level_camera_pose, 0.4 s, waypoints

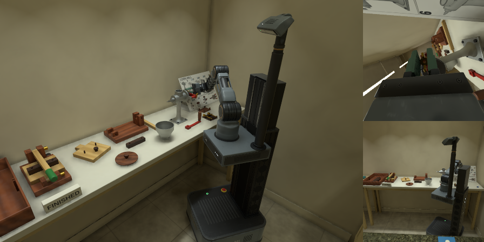R 57 556 1678, -96 15 -24, 19 96 -18, 18. Base. Camera 745, 1 44 90, 100 -2 0
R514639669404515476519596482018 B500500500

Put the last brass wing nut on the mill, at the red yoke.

R512639667404515476519596482000
